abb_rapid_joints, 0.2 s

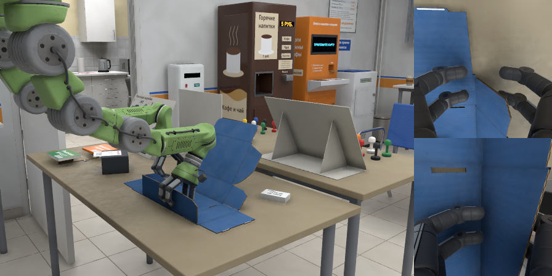R joints -8 24 28 34 109 165 -69, 465 -125 11, -54 -1 -84, -84 -5 54, 10, tips 19 -6 124, 18 20 131, -18 19 131, -18 -7 125. L joints -2 28 28 33 158 105 -32, 637 131 14, 5 -19 -98, 100 0 5, 38, tips 19 27 131, 18 -27 131, -18 -27 131, -18 27 131. Torso joints 702. Base. Camera -209 -1155 510, 61 76 -22, 78 -62 0
T_ROB_R: MoveAbsJ [-8.2,24.5,27.7,33.7,108.8,165.1,-69.1], vmax, fine, tool0;
T_ROB_R: g_MoveTo 9.6;
T_ROB_R: Set_thumb [18.5,-5.5,124.5];
T_ROB_R: Set_index [18.4,20.1,131.2];
T_ROB_R: Set_middle [-18.4,19.0,130.6];
T_ROB_R: Set_ring [-18.4,-7.5,125.1];
T_ROB_L: MoveAbsJ [-2.1,28.2,28.4,33.3,157.9,104.6,-31.6], vmax, fine, tool0;
T_ROB_L: g_MoveTo 37.8;
T_ROB_L: Set_thumb [18.7,27.0,130.8];
T_ROB_L: Set_index [18.4,-26.8,130.8];
T_ROB_L: Set_middle [-18.4,-26.7,130.9];
T_ROB_L: Set_ring [-18.4,26.8,130.8];
Set_torso [702.2];
Set_base [0.0,0.0,0.0];

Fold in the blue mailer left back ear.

T_ROB_R: MoveAbsJ [-8.2,27.7,22.4,32.5,110.1,163.8,-68.3], vmax, fine, tool0;
T_ROB_R: g_MoveTo 15.1;
T_ROB_R: Set_thumb [18.6,-14.1,129.9];
T_ROB_R: Set_index [18.4,17.0,129.9];
T_ROB_R: Set_middle [-18.4,17.7,130.0];
T_ROB_R: Set_ring [-18.4,-16.3,130.1];
T_ROB_L: MoveAbsJ [-5.3,15.6,40.1,41.3,150.0,114.2,-31.9], vmax, fine, tool0;
T_ROB_L: g_MoveTo 38.0;
T_ROB_L: Set_thumb [18.7,27.5,130.8];
T_ROB_L: Set_index [18.4,-26.6,130.7];
T_ROB_L: Set_middle [-18.4,-26.3,131.1];
T_ROB_L: Set_ring [-18.4,26.9,130.8];
Set_torso [701.0];
